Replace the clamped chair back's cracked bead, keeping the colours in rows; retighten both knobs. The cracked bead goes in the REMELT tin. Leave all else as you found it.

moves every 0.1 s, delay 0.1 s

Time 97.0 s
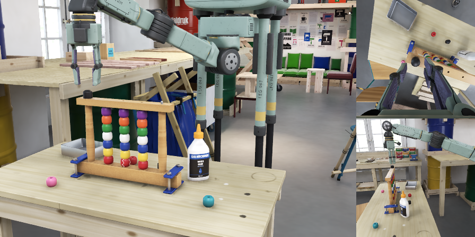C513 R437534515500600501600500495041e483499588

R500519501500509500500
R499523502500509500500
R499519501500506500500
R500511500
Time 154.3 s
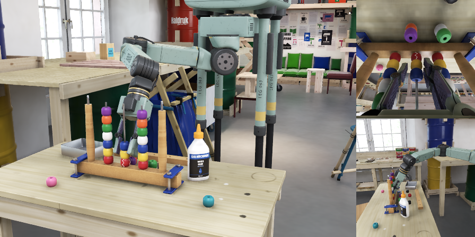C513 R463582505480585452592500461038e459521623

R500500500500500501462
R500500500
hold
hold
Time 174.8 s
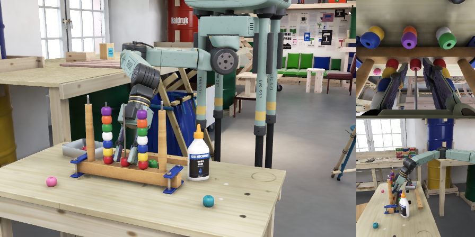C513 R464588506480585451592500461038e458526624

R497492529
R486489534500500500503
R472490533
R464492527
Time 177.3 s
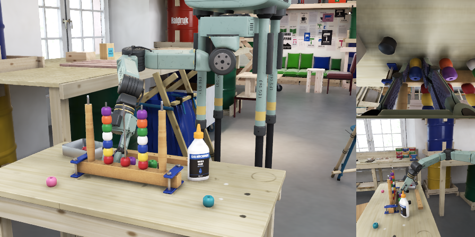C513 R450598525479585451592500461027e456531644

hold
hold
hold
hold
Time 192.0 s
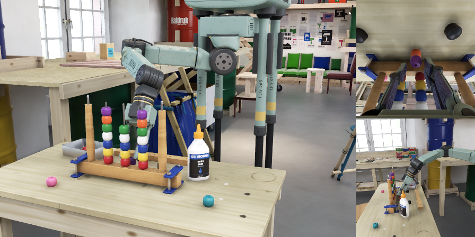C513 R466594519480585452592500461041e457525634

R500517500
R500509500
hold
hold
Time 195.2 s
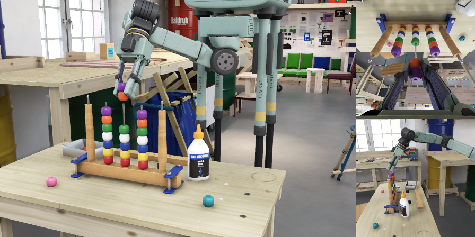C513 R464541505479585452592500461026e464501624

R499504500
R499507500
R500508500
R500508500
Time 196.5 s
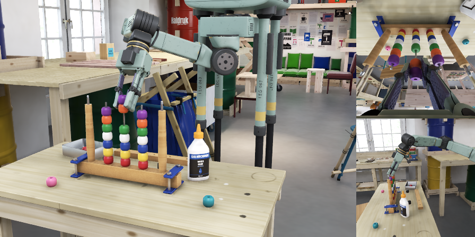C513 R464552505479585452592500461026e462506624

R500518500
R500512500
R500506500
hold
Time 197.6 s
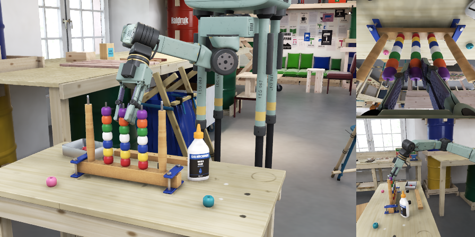C513 R463559505479585452592500461027e461509624

hold
hold
hold
hold
R504496510500501500500
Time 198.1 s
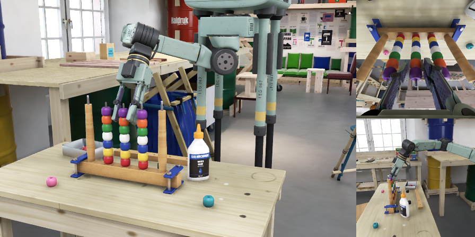C513 R463559505479585452592500461038e461509624

R508494521501504500500
R513499534505515498500
R515510540509527495508
R515522540511536492500
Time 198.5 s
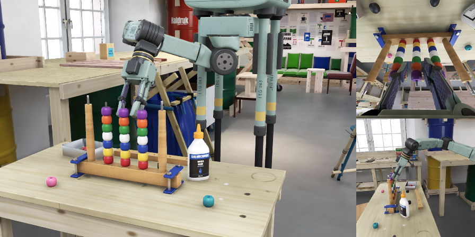C513 R468558515475587458586500449038e462503628

R513530535510540490500
R512534532510542488500
R512533531508542487500
R512532531506542486500
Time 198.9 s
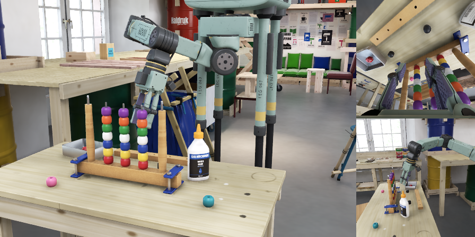C513 R473570530473595487544500410046e463503624

R513533531504542485500
R512532529501541485500e490522514
R512531527499538486500e489523522
R509525521498530489500e492518520
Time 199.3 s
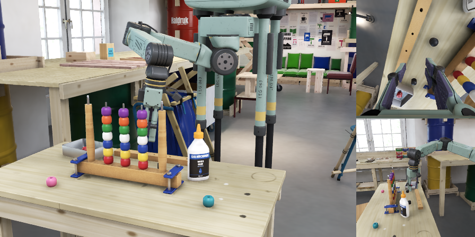C513 R479584542491600501485500401046e460511629

R506518514499520493500e495513514
R504510507499510496500
hold
R500500500500501500500
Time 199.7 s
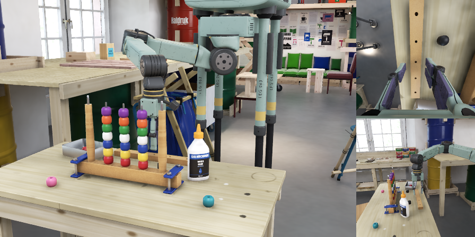C513 R481590547500600500461500408046e458515634

hold
hold
R500512500
R500523499
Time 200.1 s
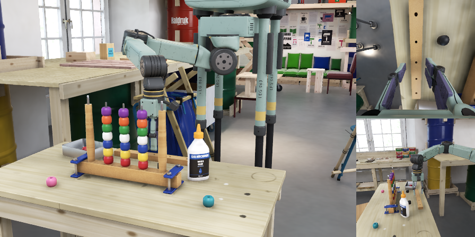C513 R481591547500600500460500408046e458515633

R500526499
R499519500
R500511500
R500503500
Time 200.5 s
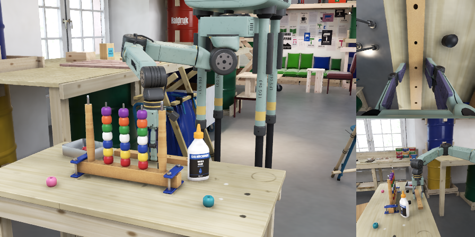C513 R481600547500600501461501408046e457519632

hold
R500499500500500500460
R500500500500500500460
R500500500500500500460
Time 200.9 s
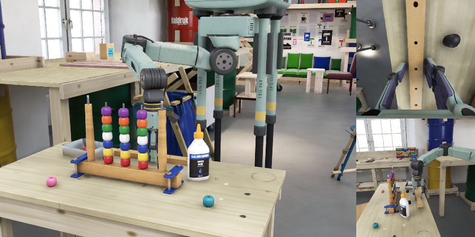C513 R481600547500600501461500408042e457519632

R500500500500500500460
R500500500500500500465
hold
hold
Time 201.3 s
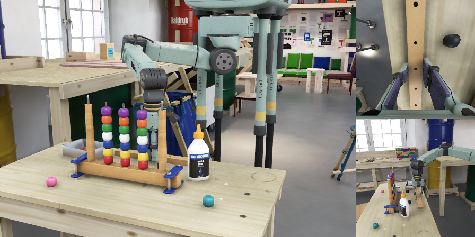C513 R481600547500600500461500408031e457519632

hold
hold
hold
R500488500
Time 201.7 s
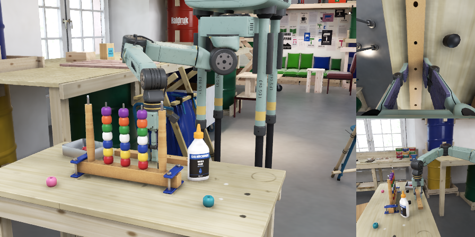C513 R481600547500600501461500408031e457519632

R500474500
R500457500
R500446499
R498441495
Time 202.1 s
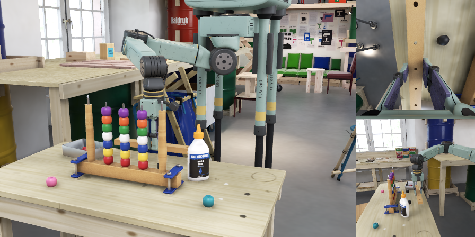C513 R481584547500600500461500408030e459511634

R495442489
R492445479
R489451471
R486457464
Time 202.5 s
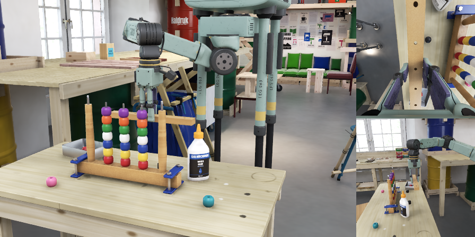C513 R478561539500600501461501408030e462502628

R483460458
R482466454
R481471452
R480473451
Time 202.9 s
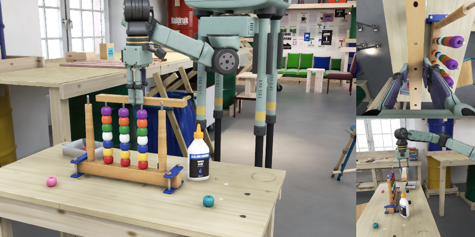C513 R470546521501600501461501408030e469499610

R480475452
R485485463
R490494475
R493500489
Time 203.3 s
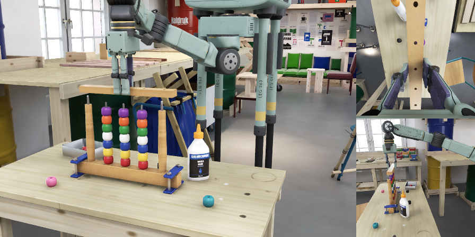C513 R464539505501600501461501408030e480500591

R497501496
hold
hold
hold
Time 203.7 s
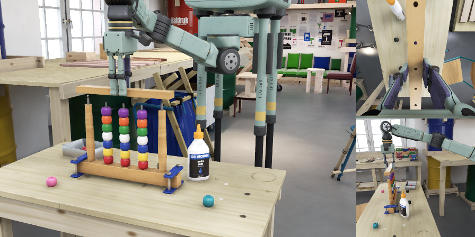C513 R463539504500600501461500408030e481500590

hold
R500502500
R500505500500499500500
R499507500
R499507500
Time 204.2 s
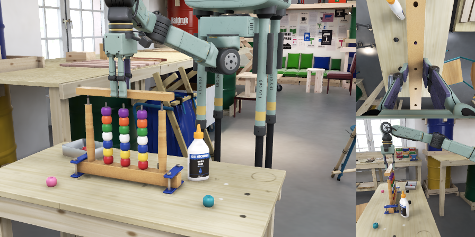C513 R463541504500600501461501408030e480501590

R500504500
hold
hold
R500503500
R500507500
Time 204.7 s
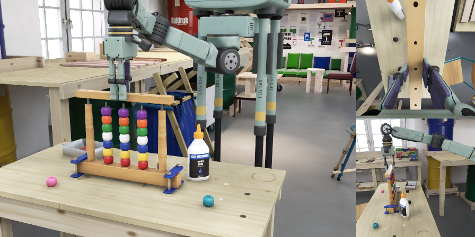C513 R463543504500600501461500408030e480501591

R500509500
R500509500
R500509500
R500508500
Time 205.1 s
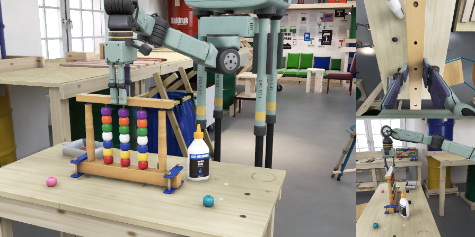C513 R463546504500600501461500408030e478503591

R500505500
hold
hold
R500502500500500500516
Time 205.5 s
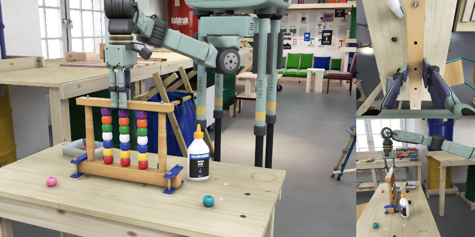C513 R463548504500600501461500408030e478504591

hold
hold
hold
hold
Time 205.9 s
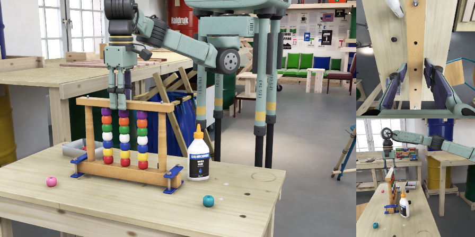C513 R463548504500600500461500408047e478504592

hold
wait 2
R500486500
R501473503500498500494
R507469516500493500500
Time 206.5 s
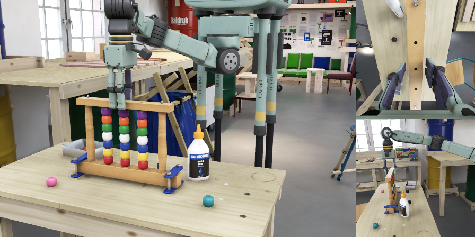C513 R463545504500600500461500408047e479501591

R512475531500489500500
R513490546500486500500
R510509552500484500500
R497531545501484499500
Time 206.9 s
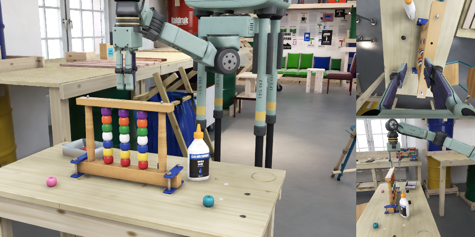C513 R468538521499600500481499402041e470496610

R483546531501485499500
R474555522501485499500
R471556518501486499500
R470555517501486499500
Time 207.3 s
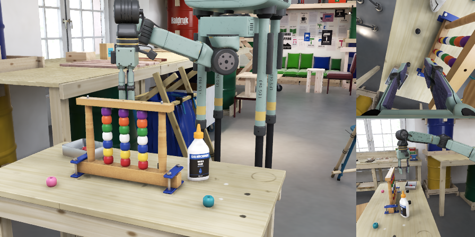C513 R461556531499600500500500400041e462507622

R471554517500486500500
R471554517500487500500
R473551516500488500500
R478543513500490500500
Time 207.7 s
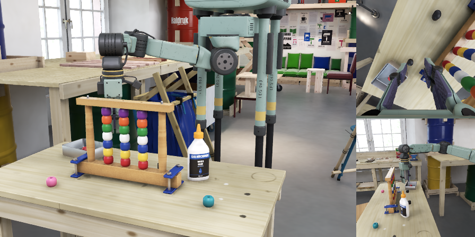C513 R448579538500600501519501402041e458520629

R485531508500493500500
R493516504500496500500
hold
hold
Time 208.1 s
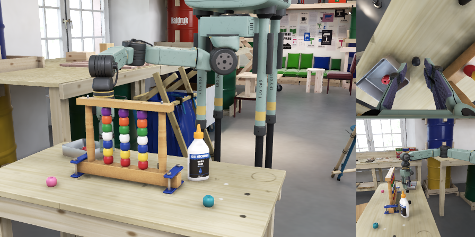C513 R443590542500600501528501404041e457524630

hold
R500512500
R500523500
R501526500
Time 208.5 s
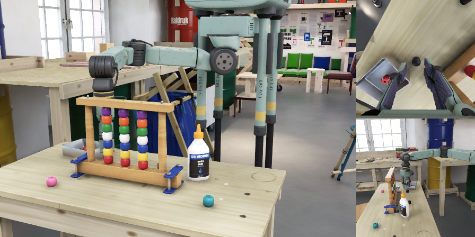C513 R443593542500600501528501404041e457526630

R500518499
R500510500
R500504500
hold
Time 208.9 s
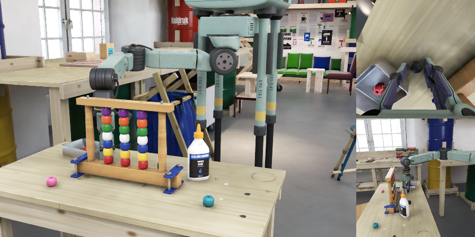C513 R443600542500600501528501404041e457529630

R500500500500500500460
hold
hold
hold
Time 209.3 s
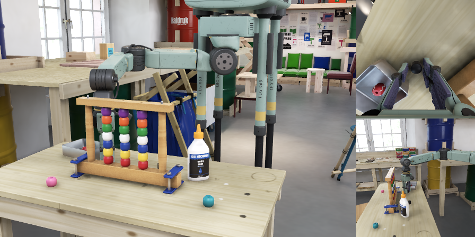C513 R443600542500600501528501404027e457529630

hold
hold
hold
hold
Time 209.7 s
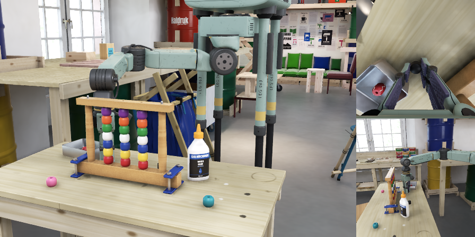C513 R443600542500600501528501404024e457529630

hold
hold
R500487500500499500500
R500472500500498500500
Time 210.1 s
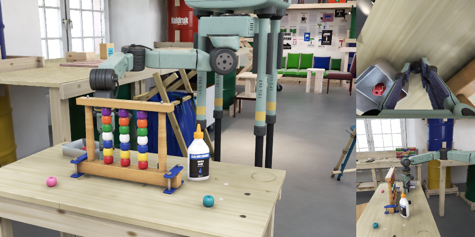C513 R443599542500600501528501404024e457528630

R500454500500493500500
R500445499500489500500
R500440498500486500500
R500438496500485500500
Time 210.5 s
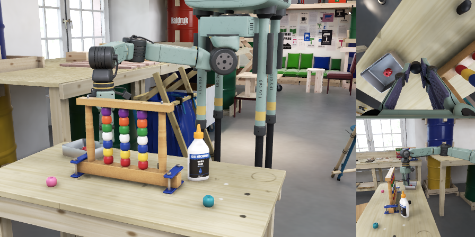C513 R443577541500600500541500409024e458517630

R499439490500484500500
R498441482500484500500
R496443473500484500500
R495450468501485500500
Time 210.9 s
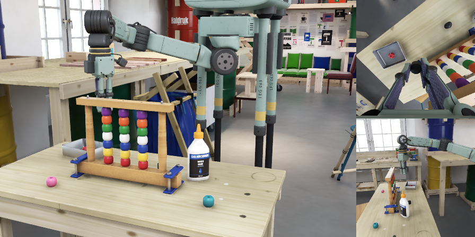C513 R442552535500600500561500421024e462507621

R492458462501485501500
R490468460500486501500
R489484465499489501500
R490499472499492501500
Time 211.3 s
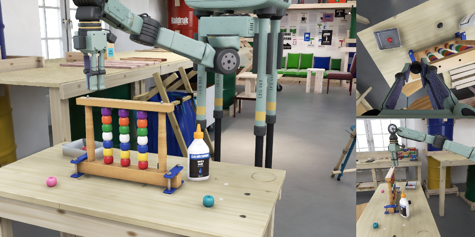C513 R439538519501600500575499434024e474502598

R492506484500496501500
R496505493
R498502499500500501500
hold
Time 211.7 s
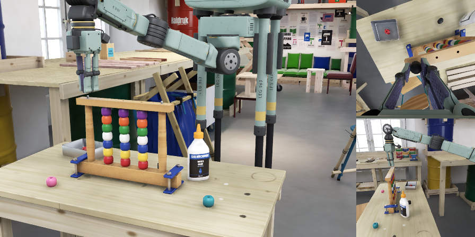C513 R437539515500600500578500437024e479504591

hold
R500501500500497500500
R500502500500494500500
R500505500500494500500
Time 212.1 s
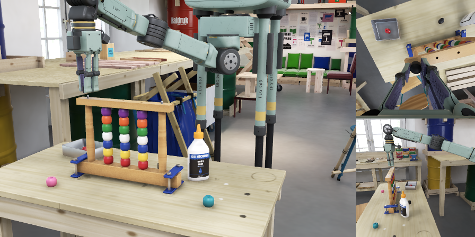C513 R437539515500600500581500441024e478504591

R500508500
R500507500500499500500
hold
R499501500
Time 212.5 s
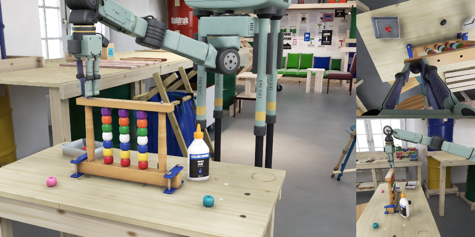C513 R437542515500600501582500443024e477505592

hold
hold
R499501500500518500500
R499501499500542500500
R499501499500557500500
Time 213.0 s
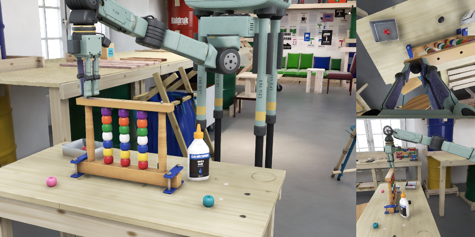C513 R437542515500600501563500423024e477505592

R499501500500561501500
R499501500500564501500
R499501500500563501500
R499501499500562501500
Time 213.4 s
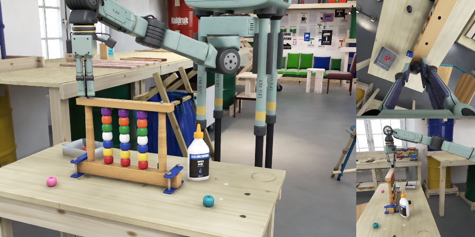C513 R437542515500600501481501402024e477504592

R499501499500563501500
R499501499500563501500
R499501499500563501500
R499501500500562501500
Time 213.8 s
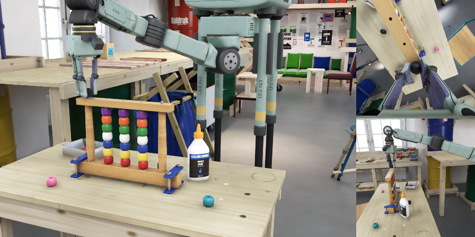C513 R437542515500600500407501464024e477504592

R499501500500563501500
R498501500500563501500
R498501500500563501500
R498501500501562501500
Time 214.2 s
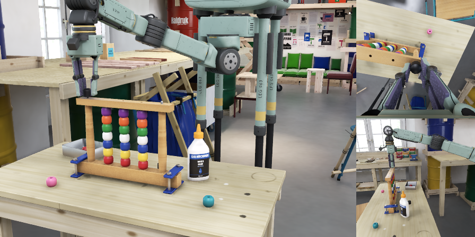C513 R437542515501600500408501540024e477503593

R499501500501563501500
R499501500501564501500
R499501500501562501500
R499501500501563501500
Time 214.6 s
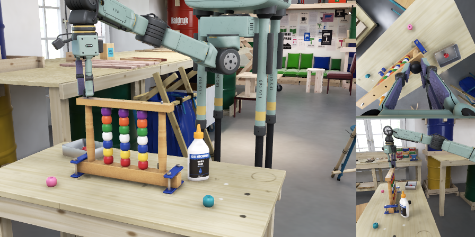C513 R437542515501600500474500596024e477503593

R499501500501564501500
R499501501501562501500
R499501501501563501500
R499501500501562500500
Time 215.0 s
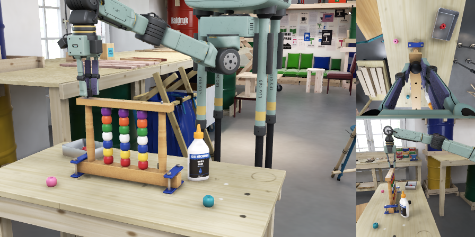C513 R437542515500600500559500580024e477502594

R499501500501563500500
R499501500501562500500
R499501500501561500500
R500501500500544500500
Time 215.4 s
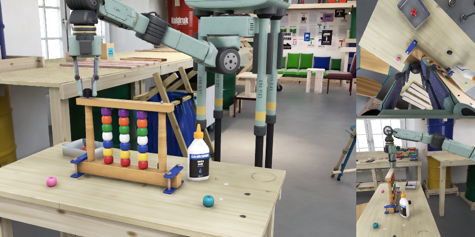C513 R437542515500600500600500503024e478501593

R500501500500520500500
hold
hold
R499501500500500500510
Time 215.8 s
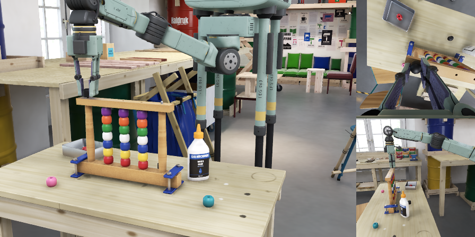C513 R437542515500600500599501486024e478501593

hold
hold
hold
R501499500500499500500
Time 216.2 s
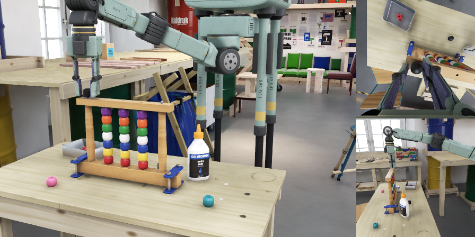C513 R436542515500600500599501486034e478501593

R501499500500482500500
R500500500500458499500
R500500500500442499500
R500500499500438500500
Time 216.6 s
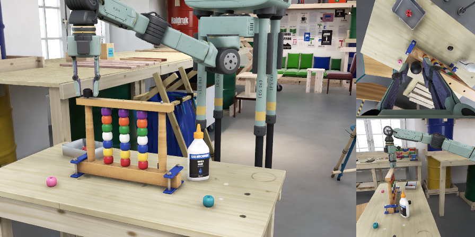C513 R437542515500600500594500534034e478502593

R500499500500437500500
R500500500500438500500
R500500500500437500500
R500500500500437500500
